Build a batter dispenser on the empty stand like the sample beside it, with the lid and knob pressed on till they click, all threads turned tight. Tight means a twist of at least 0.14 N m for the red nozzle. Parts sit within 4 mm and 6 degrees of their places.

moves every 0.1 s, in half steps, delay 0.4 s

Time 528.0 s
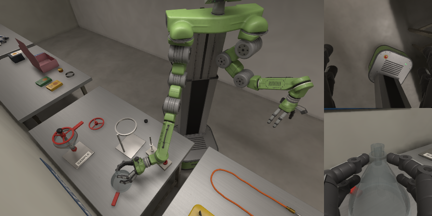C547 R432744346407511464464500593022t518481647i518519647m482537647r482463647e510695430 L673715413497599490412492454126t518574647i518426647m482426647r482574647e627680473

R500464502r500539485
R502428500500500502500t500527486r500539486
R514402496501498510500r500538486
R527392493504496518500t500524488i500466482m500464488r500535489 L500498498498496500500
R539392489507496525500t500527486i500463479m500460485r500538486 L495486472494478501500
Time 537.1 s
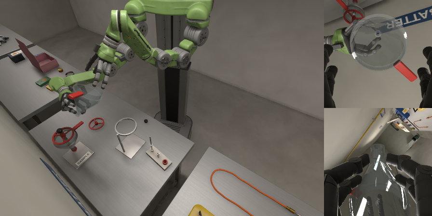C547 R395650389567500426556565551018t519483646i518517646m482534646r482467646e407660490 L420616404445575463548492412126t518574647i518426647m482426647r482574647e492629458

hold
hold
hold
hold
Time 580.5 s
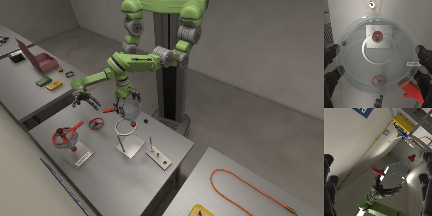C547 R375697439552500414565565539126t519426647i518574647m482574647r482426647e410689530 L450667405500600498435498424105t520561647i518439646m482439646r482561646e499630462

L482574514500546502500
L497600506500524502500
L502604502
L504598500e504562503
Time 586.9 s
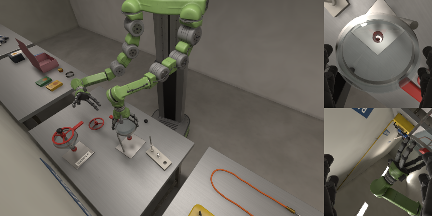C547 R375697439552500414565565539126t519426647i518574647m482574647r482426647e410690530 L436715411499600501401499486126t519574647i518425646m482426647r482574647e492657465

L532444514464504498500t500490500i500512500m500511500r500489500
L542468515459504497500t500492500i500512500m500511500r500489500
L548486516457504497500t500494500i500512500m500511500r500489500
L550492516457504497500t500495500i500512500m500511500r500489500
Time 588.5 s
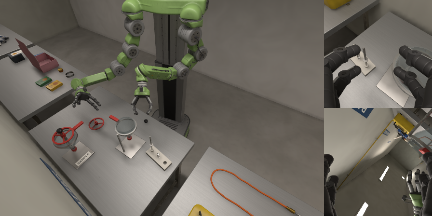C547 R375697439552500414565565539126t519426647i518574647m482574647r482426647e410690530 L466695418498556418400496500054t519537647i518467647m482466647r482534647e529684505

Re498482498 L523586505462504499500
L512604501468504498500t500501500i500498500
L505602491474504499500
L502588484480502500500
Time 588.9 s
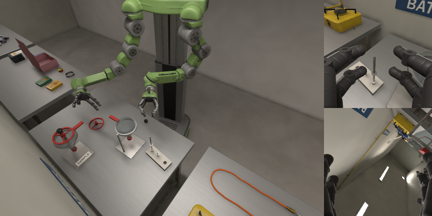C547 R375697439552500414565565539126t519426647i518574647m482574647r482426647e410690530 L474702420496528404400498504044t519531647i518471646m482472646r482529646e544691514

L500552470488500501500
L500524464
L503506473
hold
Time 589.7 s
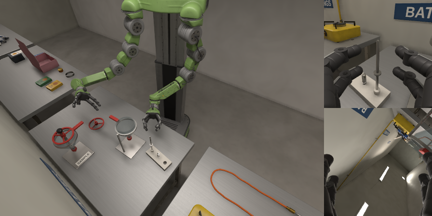C547 R375697439552500414565565539126t519426647i518574647m482574647r482426647e410688530 L476726413493503400400500507049t519532647i518468646m482468646r482532646e543698513

L497508444t500487500i500512500m500512500r500488500
L498506448t500488500i500512500m500512500r500488500
L499508456t500494499i500506500m500505500r500495500
L500504464t500496500i500505500m500505500r500495500
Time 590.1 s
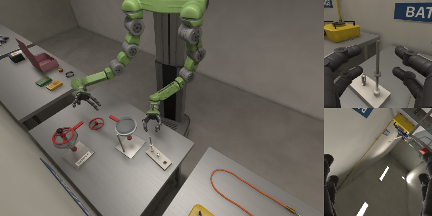C547 R375697439552500414565565539126t519426647i518574647m482574647r482426647e410688530 L476727410493503400400500507046t519531647i518468646m482469646r482531646e542699512

L503504473t500496499i500505499m500505499r500495499
L502502480t500486494i500519492m500519492r500481492
L503500488t500498499i500503499m500503499r500497499
Lt500504502i500497502m500496502r500503502
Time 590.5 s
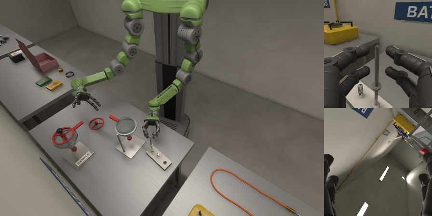C547 R375697439552500414565565539126t519426647i518574647m482574647r482426647e410688530 L475728399493503400400500507022t519518646i518480646m482480646r482520646e536699508

hold
hold
hold
Lr500501500
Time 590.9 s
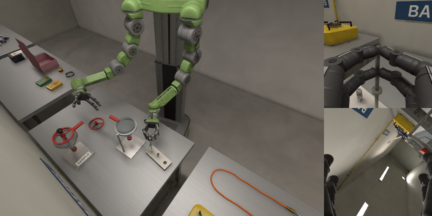C547 R375697439552500414565565539126t519426647i518574647m482574647r482426647e410688530 L475729395493503400400500507004t519511644i518490643m482490643r482510643e534699505

L500500502
hold
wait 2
L502498500t500494500i500504500m500505500r500496500
hold
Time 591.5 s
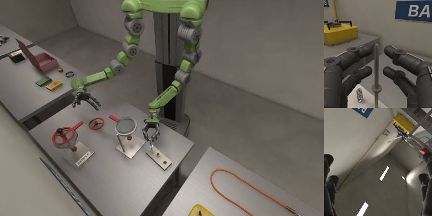C547 R375697439552500414565565539126t519426647i518574647m482574647r482426647e410688530 L475729395493503400400500508016t519516647i518484646m482483646r482516646e534699505

Lt500494500i500505500m500505500r500495500
Lt500494500i500505500m500505500r500495500
Lt500494500i500505500m500505500r500495500
Li500505500m500505500r500495500
Li500505500m500505500r500495500
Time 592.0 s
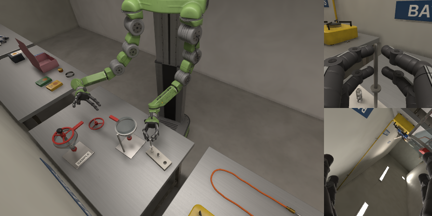C547 R375697439552500414565565539126t519426647i518574647m482574647r482426647e410688530 L474729395493503400400500508008t519511647i518487646m482487647r482513646e533699505

Lt500498499i500502499m500502499r500499499
Lt500495497i500506497m500505497r500495497
Li500506497m500505497
Lt500495498m500505498r500495498
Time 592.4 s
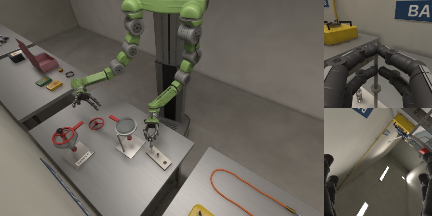C547 R375697439552500414565565539126t519426647i518574647m482574647r482426647e410688530 L474729395493503400400500508000t519506647i518492647m482493647r482508647e533699505

Lt500498499i500504498m500503499r500497499
Lt500505500i500497499m500495500r500504500
Lt500514500i500489500m500487501r500512501
Lt500515500i500486501m500485501r500514501
Lt500511500i500489501
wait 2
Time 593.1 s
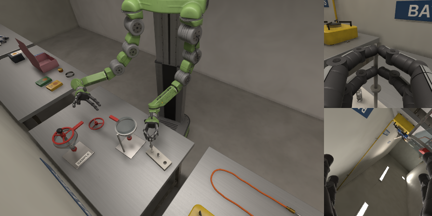C547 R375697439552500414565565539126t519426647i518574647m482574647r482426647e410688530 L474729395492503400400500508000t519508646i518491646m482492646r482508646e533699505

hold
hold
hold
L505494528
L507490556
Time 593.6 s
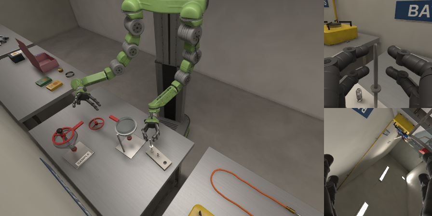C547 R375697439552500414565565539126t519426647i518574647m482574647r482426647e410688530 L474729395492503400400500508027t519521647i518479647m482478647r482521647e533699505

L509488575
L508484580t500503500i500498500m500498500r500503500
L507486572t500508500i500492500m500492500r500508500
L504490554500498500500t500511500i500489500m500490500r500511500
L502496518t500508500
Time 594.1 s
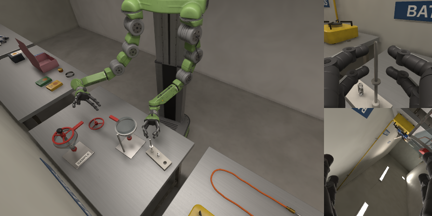C547 R375697439552500414565565539126t519426647i518574647m482574647r482426647e410688530 L475728402492503400400500508027t519521647i518479647m482478647r482521647e536699508

L500502486500500500500
L502502480
hold
hold
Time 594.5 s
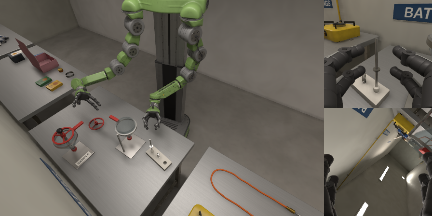C547 R375697439552500414565565539126t519426647i518574647m482574647r482426647e410688530 L476725416493503400400500507044t519530647i518471647m482471647r482530647e544698513

hold
hold
L503498475508500501500t500497500i500503500m500504500r500497500
L502496447516498502500t500492500i500509500m500509500r500491500
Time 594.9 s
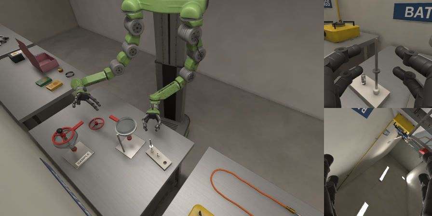C547 R375697439552500414565565539126t519426647i518574647m482574647r482426647e410688530 L476726412493503400400500507049t519532647i518467647m482468647r482533647e543699513

L500500432514498502500t500488500i500513500m500513500r500487500
L500506434510500501500t500488500i500513500m500512500r500487500
L501512441t500497500i500505499m500505499r500495499
L500512452t500494498i500510497m500510497r500490497
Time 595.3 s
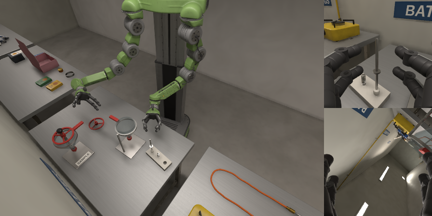C547 R375697439552500414565565539126t519426647i518574647m482574647r482426647e410688530 L476726409493507400400500507046t519531647i518469647m482470647r482531647e542698513

L499510462t500499500i500501500m500501500r500499500
L501506472t500496499i500505499m500505499r500495499
L502504486t500500501i500499501m500498501r500501501
Lt500499500i500502500m500502500r500498500
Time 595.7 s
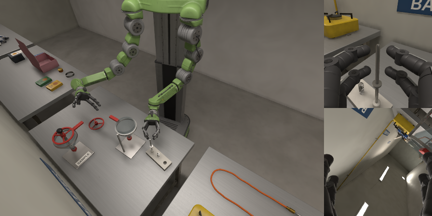C547 R375697439552500414565565539126t519426647i518574647m482574647r482426647e410688530 L475728396493513401400499506023t519520647i518481647m482482647r482519646e536698508

Lt500496499i500507498m500507498r500493498
Lt500500501i500499500m500499500r500501500
Lt500499501i500500501m500500501r500500501
Lt500497501i500502502m500502502r500499502
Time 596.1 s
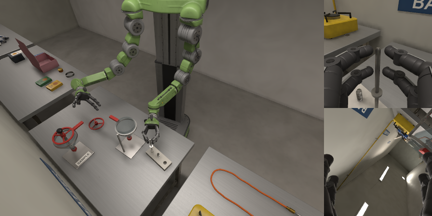C547 R375697439552500414565565539126t519426647i518574647m482574647r482426647e410688530 L475729391493513401400499507016t519517646i518485646m482485646r482515646e532698504

Lt500495500i500503501m500503501r500497501
Lt500494500i500505500m500505500r500495500
Lt500495500i500506500m500506500r500494500
Lt500499500i500501500m500501500r500497500
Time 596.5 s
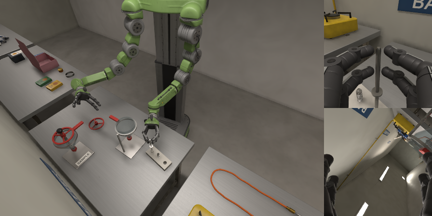C547 R375697439552500414565565539126t519426647i518574647m482574647r482426647e410688530 L475729391493513401400499507013t519515647i518486646m482486646r482514646e533698504

Lt500496498i500506497m500506497r500495497
Lt500492496i500511494m500511494r500490494
L502492500m500512494r500490495
L502464502i500510496
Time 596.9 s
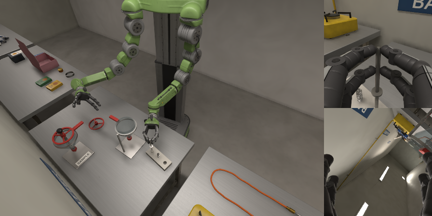C547 R375697439552500414565565539126t519426647i518574647m482574647r482426647e410688530 L475729391493513401400499507005t519511648i518490648m482490648r482511648e533698504

L498428502m500510496
L493402507500502502500
L487390512498504500500
L482388514498506500500
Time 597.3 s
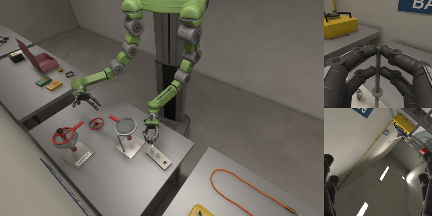C547 R375697439552500414565565539126t519426647i518574647m482574647r482426647e410688530 L475728391493513401400499507003t519510647i518491646m482491646r482510646e533698504

L479388513498506500500
L479390513498506500500
L477388513498508500500
L476390515498508500500
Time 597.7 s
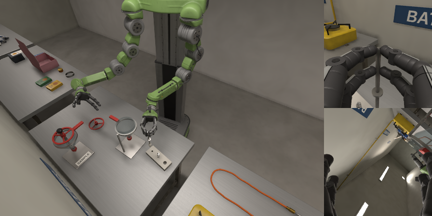C547 R375697439552500414565565539126t519426647i518574647m482574647r482426647e410688530 L473708392491513401400499509003t519510647i518490647m482491647r482510646e535694506

L474392519496508502500
L467396524496512502500
L457402527496516500500
L444416535494520501500
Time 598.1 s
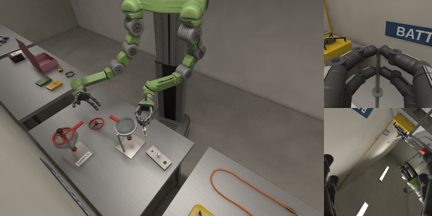C547 R375697439552500414565565539126t519426647i518574647m482574647r482426647e410688530 L467686395486512402401499514003t519510647i518490647m482491647r482510646e535689506

L429438545494524501500
L419468550492530501500
L418496552492532503500
L435540542494528503500
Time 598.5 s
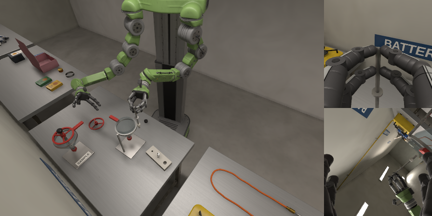C547 R375697439552500414565565539126t519426647i518574647m482574647r482426647e410688530 L459665400477510403403499523003t519510647i518490647m482491647r482510646e532684505

L457572529496520500500
L482600514498512500500
L497606506
L504602502
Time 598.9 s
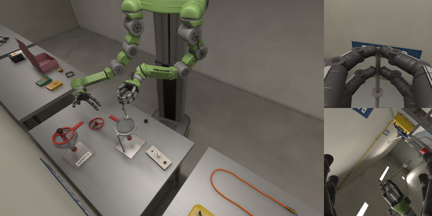C547 R375697439552500414565565539126t519426647i518574647m482574647r482426647e410688530 L441660410458505409409499542003t519510647i518490647m482491647r482510646e530683505

L504590502
L502570502
L502552502
L502526502
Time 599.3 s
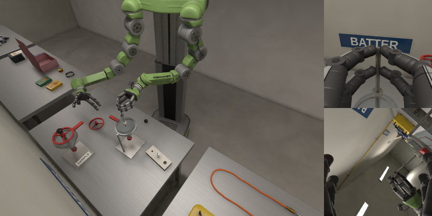C547 R375697439552500414565565539126t519426647i518574647m482574647r482426647e410688530 L437680413452503412412500548003t519510647i518490647m482491647r482510646e533688507

hold
L502498502
hold
hold
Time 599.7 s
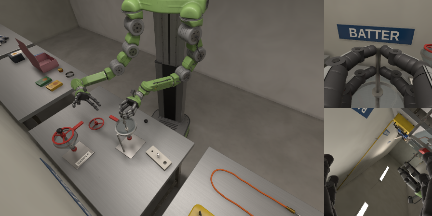C547 R375697439552500414565565539126t519426647i518574647m482574647r482426647e410688530 L437694413452503412412500548003t519510647i518490647m482491647r482510646e534693508

L504502500498500500500
L504508500496500500500
L504512500
L502512500498500500500
L502510500
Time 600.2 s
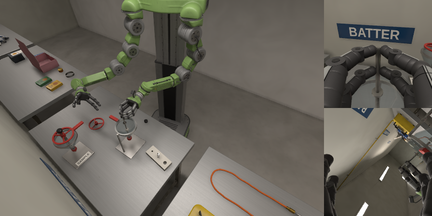C547 R375697439552500414565565539126t519426647i518574647m482574647r482426647e410688530 L437694413452503412412500548003t519510647i518490647m482491647r482510646e534693508

L502510502
L504508502
L504510502
L504510502
